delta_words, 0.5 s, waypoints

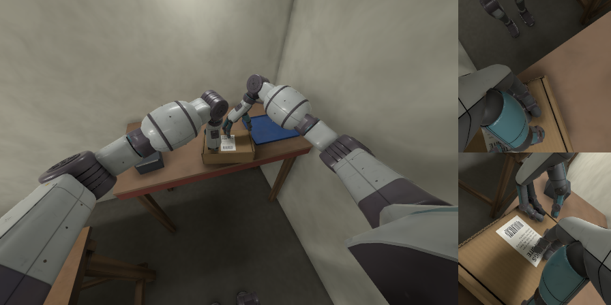R 53 551 648, 12 99 4, -96 13 -26, 99, tips 22 -3 154, 30 118 154, 3 116 154. L -97 548 579, -19 71 68, -19 -71 68, 17, tips 21 -39 153, 30 -77 155, 6 -76 155. Base. Camera 664, 0 75 67, 100 0 0

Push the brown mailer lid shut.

R right 12 down 5 near 34 tipnear 1 ccw 1 tipright 1 open 5t499500500i500499500m506509500 L down 4 away 3 tipaway 1 tipleft 1 open 3t500500500i500500500m499493502 B500500500
